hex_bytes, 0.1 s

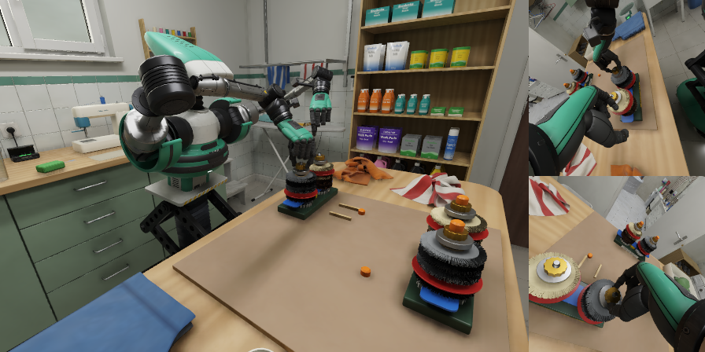R 105 244 751, 1 100 1, 73 0 -68, 17, tips 12 24 124, 16 67 125, 6 45 63, -10 42 57, -22 41 51. L 181 185 961, 0 100 0, 23 0 97, 28, tips 15 -17 124, 15 -76 125, 6 -44 74, -10 -41 66, -22 -39 60. Base. Camera 413, -1 35 94, 100 3 0

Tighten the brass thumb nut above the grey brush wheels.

80080080081480AAA6FB4800800800800800800800800800800800800800800800800800800800800800B51800800800800800800800800800800800800800800800800800800
